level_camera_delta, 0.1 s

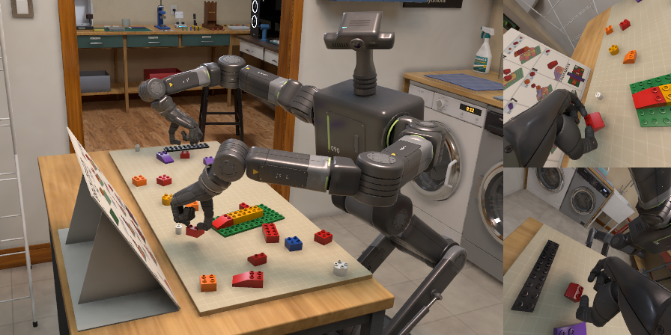R -198 587 1732, 1 100 0, 99 -1 15, 16, tips 17 25 107, 17 68 108, 6 43 74, -10 40 66, -22 39 60. L -112 582 1126, 0 100 0, 89 0 -46, 10, tips 17 -28 107, 18 -64 108, 6 -44 67, -10 -41 59, -21 -40 54. Base. Camera 642, 1 35 94, 100 -4 0

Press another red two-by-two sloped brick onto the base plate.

R499500500500500500501t500500500i499500500m500500499r500500500l500500499 L494491562500520500490t500493497i502509496m500501499r500500499l500499499 B500500500
